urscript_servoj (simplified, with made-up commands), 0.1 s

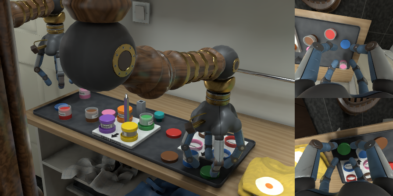R joints 7 -11 1 92 0 -81 -38, 434 -292 43, -1 0 -100, 86 51 -1, 61, tips 0 -41 179, 41 0 179, 0 40 178, -41 0 179. L joints 9 2 5 90 0 -92 -55, 540 348 122, 0 0 -100, -74 67 0, 61, tips 0 40 179, 41 0 179, 0 -40 179, -40 0 178. Torso joints 762. Base. Camera -342 -539 571, 80 46 -39, 50 -86 1
right: servoj([0.1264, -0.1906, 0.0140, 1.6011, 0.0034, -1.4147, -0.6702])
right: rq_move(175)
right: set_thumb([0.000, -0.041, 0.179])
right: set_index([0.041, 0.000, 0.179])
right: set_middle([0.000, 0.040, 0.178])
right: set_ring([-0.041, 0.000, 0.179])
left: servoj([0.1499, 0.0326, 0.0810, 1.5699, -0.0034, -1.6016, -0.9614])
left: rq_move(175)
left: set_thumb([0.000, 0.040, 0.179])
left: set_index([0.041, 0.000, 0.179])
left: set_middle([0.000, -0.040, 0.179])
left: set_ring([-0.040, 0.000, 0.178])
set_torso([0.762])
set_base([0.000, 0.000, 0.0000])

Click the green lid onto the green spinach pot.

right: servoj([0.1253, -0.1837, 0.0139, 1.5615, 0.0030, -1.3783, -0.6689])
right: set_index([0.040, 0.000, 0.179])
right: set_ring([-0.040, 0.000, 0.179])
left: set_thumb([0.000, 0.041, 0.179])
left: set_middle([0.000, -0.041, 0.179])
set_base([0.000, 0.000, -0.0001])
